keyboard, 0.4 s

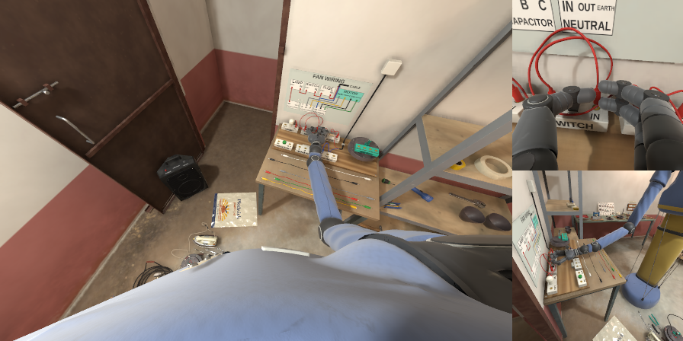R 436 876 910, 28 17 95, 96 1 -28, 3, tips 0 -14 158, 15 10 160, -15 13 160. Base. Camera 1735, 0 85 53, 100 0 0

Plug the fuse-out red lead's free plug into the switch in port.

> a1 f2 s1 x3
